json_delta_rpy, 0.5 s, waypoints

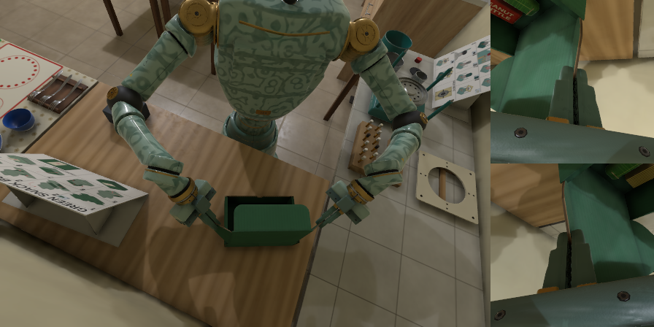R 613 -163 945, 40 57 -72, -85 53 -5, 2. L 599 144 946, 45 -53 -72, 80 60 5, 2. Base. Camera 746 -153 1587, -45 10 -89, -1 99 12

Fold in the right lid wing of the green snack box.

{"right": {"position": {"x": -19.4, "y": 14.0, "z": -2.9}, "rotation": {"roll": 2.1, "pitch": -1.5, "yaw": -22.0}, "grip": 0.00}, "left": {"position": {"x": -17.1, "y": -14.8, "z": -5.6}, "rotation": {"roll": -0.9, "pitch": -1.4, "yaw": 21.9}, "grip": 0.00}, "base": {"forward": 0.2, "left": 0.0, "turn_left": 0.0}}
